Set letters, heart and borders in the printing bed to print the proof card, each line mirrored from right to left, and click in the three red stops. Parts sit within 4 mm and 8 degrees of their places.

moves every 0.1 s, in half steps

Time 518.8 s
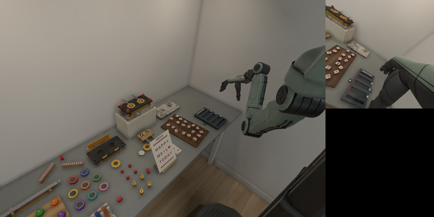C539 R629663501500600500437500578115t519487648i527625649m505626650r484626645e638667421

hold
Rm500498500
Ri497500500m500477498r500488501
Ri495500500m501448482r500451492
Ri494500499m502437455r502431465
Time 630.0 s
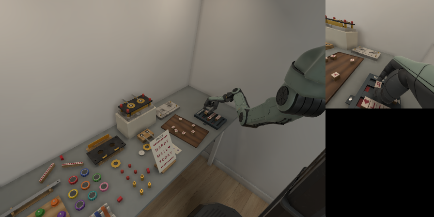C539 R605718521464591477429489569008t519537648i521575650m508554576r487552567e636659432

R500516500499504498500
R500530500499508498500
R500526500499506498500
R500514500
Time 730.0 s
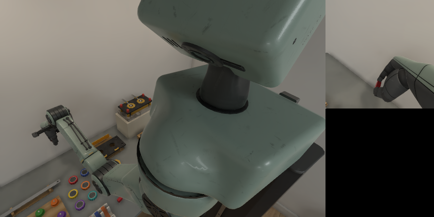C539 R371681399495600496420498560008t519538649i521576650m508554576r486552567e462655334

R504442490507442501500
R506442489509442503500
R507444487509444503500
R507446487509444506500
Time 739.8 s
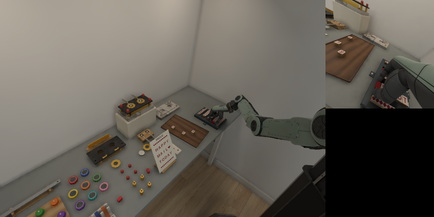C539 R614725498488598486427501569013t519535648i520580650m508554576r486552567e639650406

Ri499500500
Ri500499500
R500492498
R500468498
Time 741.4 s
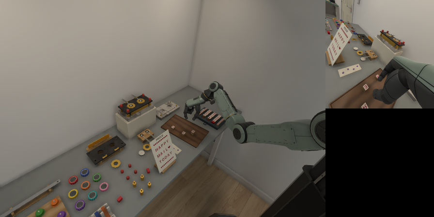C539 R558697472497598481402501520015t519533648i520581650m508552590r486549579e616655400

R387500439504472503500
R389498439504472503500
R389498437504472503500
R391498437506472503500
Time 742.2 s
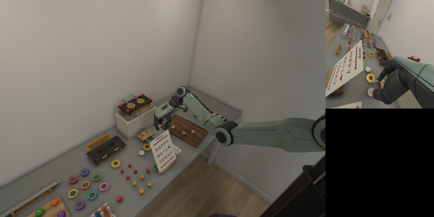C539 R510697443501599490403499478015t519533648i520581650m508552590r486549579e590650393

R399498422507474505500
R404498417507476505500
R407498414509476506500
R412500408509476506500
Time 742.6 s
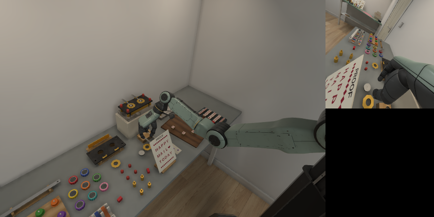C539 R489697425499600496409498459015t519533648i520581650m508552590r486549579e578647386

R419498403509476506500
R425500400509476506500
R433504393509476508500
R444508387509476508500
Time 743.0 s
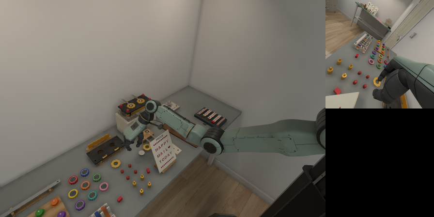C539 R472697402495600503418498443015t519533648i520581650m508552590r486549579e569647376

R457514381507478505500
R467516379507478505500
R474522378507478507500
R478526379507480507500
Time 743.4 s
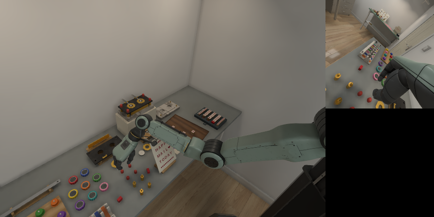C539 R465701376490599508429499430015t519533648i520581650m508552590r486549579e566652363

R481536383507480507500
R486546392507482507500
R489550407507486505500
R493544432505490505500
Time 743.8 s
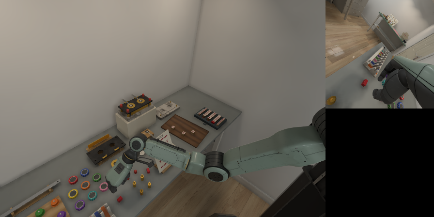C539 R461711354485598513438501421015t519533648i520581650m508552590r486549579e567657351

R497530457501494504500
R501516482
hold
R500498502500500500500
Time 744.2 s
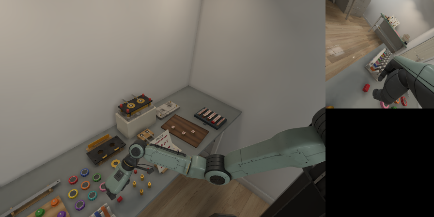C539 R461714350484598513439500420015t519533648i520581650m508552590r486549579e568658348

hold
hold
hold
R502530498
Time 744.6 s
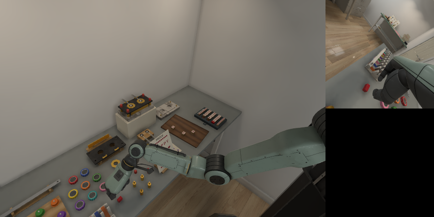C539 R461715350483598513439500420015t519533648i520581650m508552590r486549579e568658348

R502558498
R502564498
R500550500
R502536500
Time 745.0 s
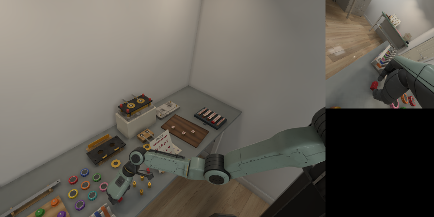C539 R461727350484598513439501420015t519533648i520581650m508552590r486549579e567657349

R502520500
R500508498
hold
R500500500
hold
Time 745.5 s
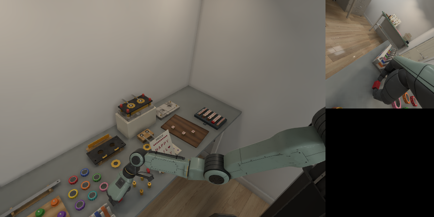C539 R461729350484598513439500420015t519533648i520581650m508552590r486549579e567657349

hold
hold
R500500498500502500500t500502500i500496500
R500502498t500504500i500494500
Ri500494500
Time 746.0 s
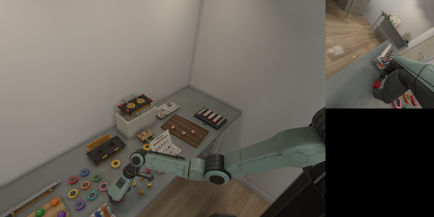C539 R462729350484598513439500421010t519535648i521577651m508552590r486549579e568657348

Rt500503501i501495500
Rt501501500i501496499
Rt501507498i501492497m500500497r500500498
Rt502513496i502487496m500499496r500500496
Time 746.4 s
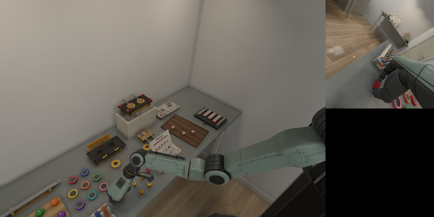C539 R462729350484598513439500421009t519535649i521574650m508552589r486549579e568657348

R500496498t501514496
R502472498t501514496i502487496m500500496r500500497
R502444502i502486496m500500496r500500497
R502414514498502502500m500500496r500501497
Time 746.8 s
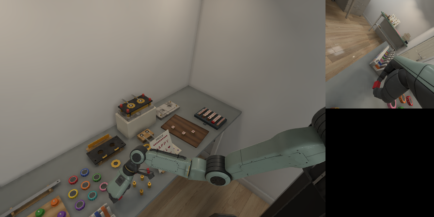C539 R462721350483598513439500421007t519536648i521574650m508552583r486549574e569659348

R503396531498504500500m500500496r500501497
R509396558500508500500m500500496r500501497
R512408585500512500500
R519432607498516498500m500501497r500501497
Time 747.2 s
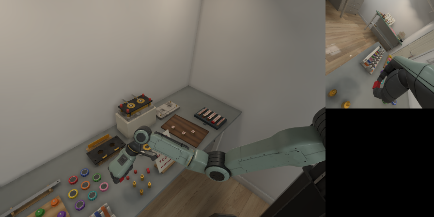C539 R464700364483598514433499426007t519536648i521574650m508552578r486550570e570658353

R521452619498520498500
R526470624500520498500
R530480625502520498500m500501499r500501499
R534484623502522498500
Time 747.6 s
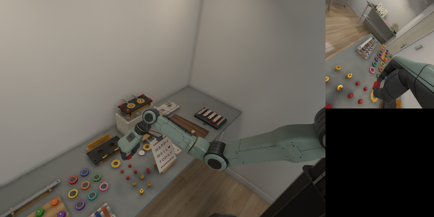C539 R470693392487598516422500437008t519536648i521574650m508554576r486551568e572656364

R543488621500522498500
R554494616500524498500
R564496612500524498500
R573500608501524496500
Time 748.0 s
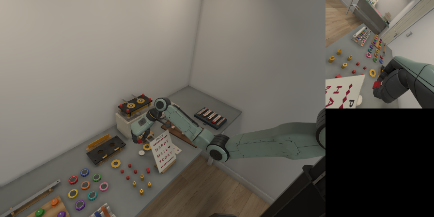C539 R483692417491598517412500452008t519536648i521574650m508554576r486552568e577655374

R578502604499526496500
R583504599498528498500
R586506593500528498500
R590508590500528498500
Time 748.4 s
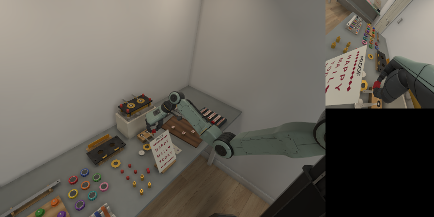C539 R502693439496598517404501471008t519536648i521574650m508554576r486552568e587657381

R595510585498528498500
R600510580498528500500
R603510578500530500500
R605510576500532500500
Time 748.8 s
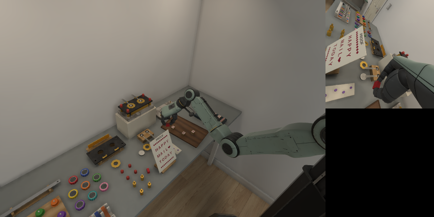C539 R522695455499599516400501490008t519536648i521574650m508554576r486552568e598661384

R603510574500530500500
R606512572502530500500
R606510572502532500500t503513497
R608508571502532500500
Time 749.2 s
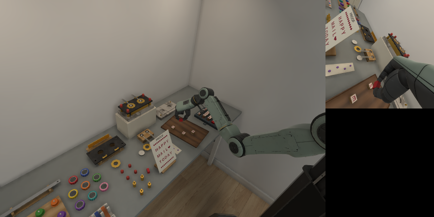C539 R548698473502599516402499517008t520536648i521574650m508554576r486552568e609663387

R610508569504532503500
R609510567506534503500
R611510565506534503500
R611510565506534503500
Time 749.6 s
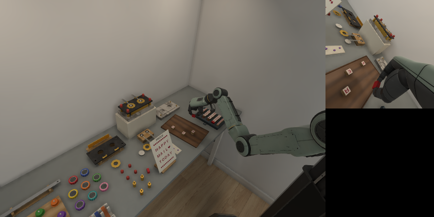C539 R573700488503598518409495542009t520536649i521574650m508554576r486552568e619665388

R611512563506534503500
R609518561508534503500
R608528559508534503500
R597548551506530501500
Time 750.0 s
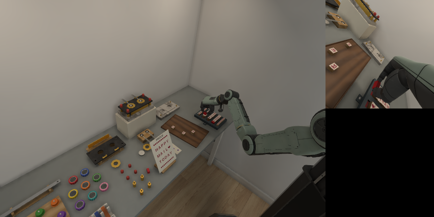C539 R598705501505598521423491563009t520536649i521574650m508554576r486552568e627665389

R579566539504524501500
R545568522504514501500
R515558509
R498534500502502498500
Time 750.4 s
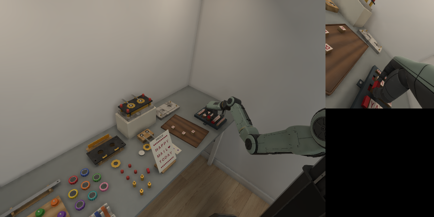C539 R606719505506597521429489570009t520536649i521574650m508554576r486552568e631665390

Rt501514496i502487496
hold
hold
hold
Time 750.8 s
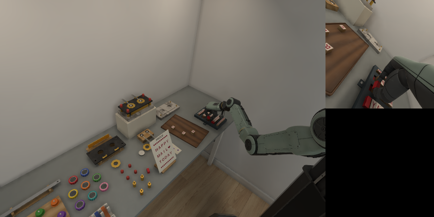C539 R606719505507597522429489570008t520536648i521574650m508554576r486552568e630665389

R498514502500500498500
R495526503503500496500
R497522504
R502512502
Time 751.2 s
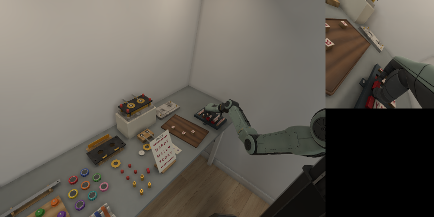C539 R606723506509597523429490570008t520536648i521574650m508554576r486552568e630665389

R504506501
hold
R502502498
R503502496498502500500
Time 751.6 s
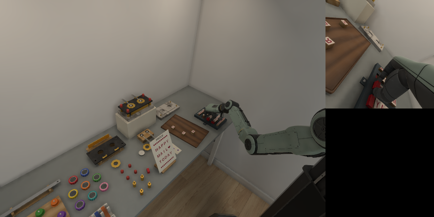C539 R606724506508597523429490570008t520536648i521574650m508554576r486552568e630665389

R500504498495502495500
R496504501491500490500
R496504501489500490500
R496504501491500492500
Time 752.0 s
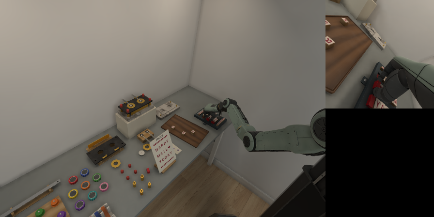C539 R606725506514598517429498571008t520537648i521575650m508554576r486552568e629663392

R496502501495500495500
hold
hold
hold
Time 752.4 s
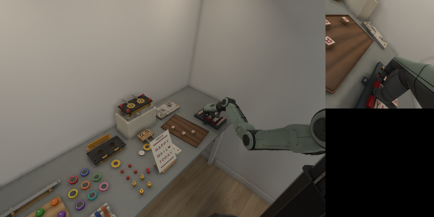C539 R605725506516598515429500571008t520537648i521574650m508554576r486552568e628661394

hold
R500500500t501507498i501493498
R500502498t500501500i500500501
Rt500499500i500501500
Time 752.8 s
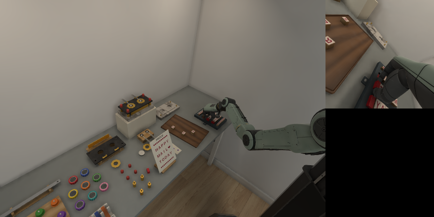C539 R605725506516598516429500571010t519536648i521576651m508554576r486552568e628661394

hold
R500502500t500499500i500500499
Rt500499500i500501500
Rt500497500i499504500
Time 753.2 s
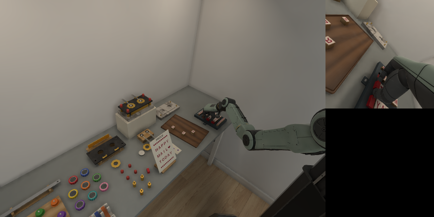C539 R605725506516598515429500571012t519534648i521577650m508554576r486552568e628661394

Rt500496500
Rt501498500i500504500
hold
R500496500
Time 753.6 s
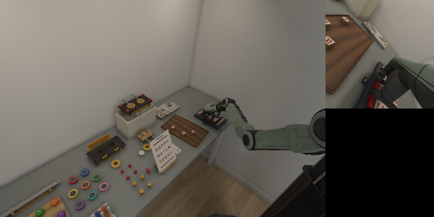C539 R605725506516598515429500571015t520533648i521580650m508554576r486552568e628661394

R500474500t500498500
R496448497t500499500i500499500
R481420491i499500500m500499506r500498505
R462404484498500498500t500501500m500498509r500499506
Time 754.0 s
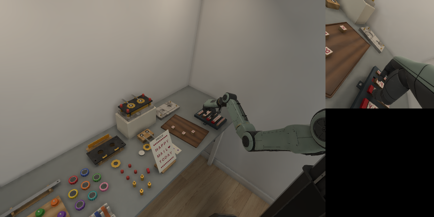C539 R603712505516597516429500571016t520532648i520581650m508553580r486550571e627662393

R434412471497502493500m500497506r500499506
R408432458495504491500i500499500m500498505r500499506
R389458447493506491500m500500503r500498505
R384478442493506491500r500499504
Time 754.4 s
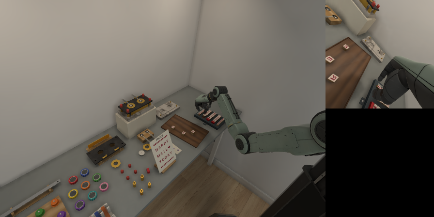C539 R583699495522597512432507573014t520532648i520580650m509551586r486548578e618663390

R382490440493506491500m499501502
R384494440493508491500m499501502
R387498439495508491500m500501502
R387500439497506491500m500501502
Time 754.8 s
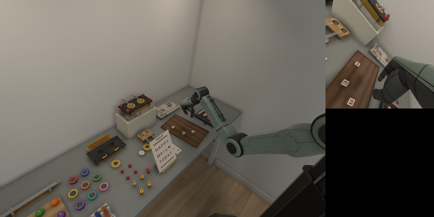C539 R558698481530595507437514576014t520532648i520580650m508552588r486549579e605662386

R385500436499504494500
R387498435501506494500
R390500433503506494500
R390500431503504496500
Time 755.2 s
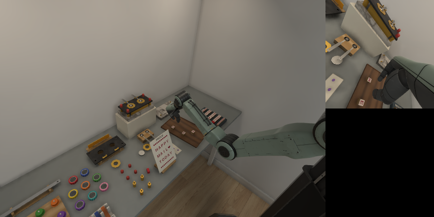C539 R533698467534594507441516579015t520532648i520580650m508552589r486549579e591660381

R392500429503504496500
R392500427505504497500
R395500424507504497500
R398502420508504499500
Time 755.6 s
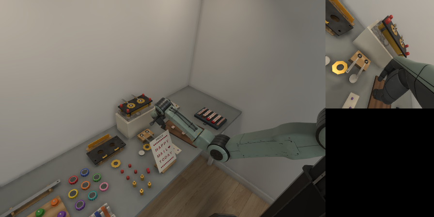C539 R512698453537592509444515581015t520532648i520580650m508552589r486549579e578656374

R403502415510504500500
R405502411510502500500
R410502408512502502500
R417506401512502502500
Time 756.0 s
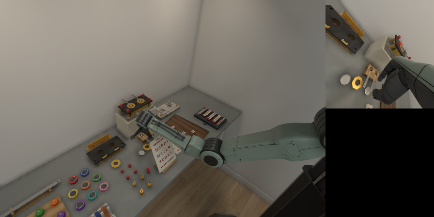C539 R489699431538591516446507584015t520532648i520580650m508552589r486549579e566651364

R433508392512500500500
R455512383513500496500
R484520378513504494500
R510528380511506494500
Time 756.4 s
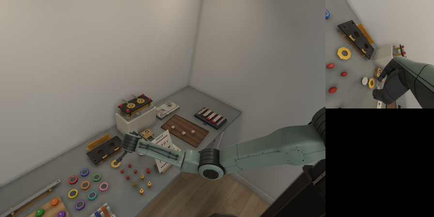C539 R481702405541588525448500585015t520532648i520580650m508552589r486549579e561651350

R537544401507512493500
R553554426503516494500
R554552458498516498500
R545542483496514499500
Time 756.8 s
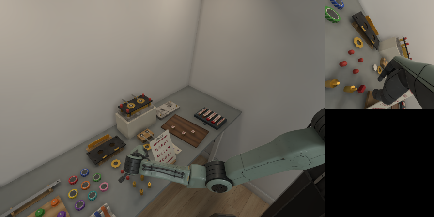C539 R492713391545587522457499590015t520532648i520580650m508552589r486549579e567658341

R527522498
hold
R500500500500502498500
hold
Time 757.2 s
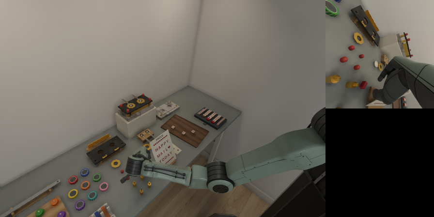C539 R494714391546586520460500592015t520532648i520580650m508552589r486549579e568659341

hold
hold
R500530502
R500558502500502502500
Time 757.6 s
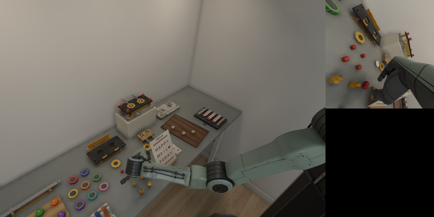C539 R494719391546586520460500592015t520532648i520580650m508552589r486549579e568659341

R500562500
R498550500
R498534500
R500520500
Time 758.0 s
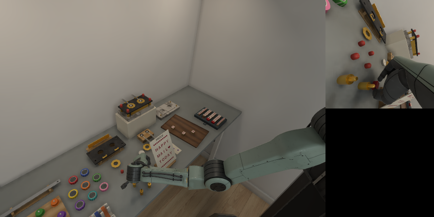C539 R494728391546586520461500592015t520532648i520580650m508552589r486549579e566657341

hold
hold
R500500500
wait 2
R500500500500502500500i500497500
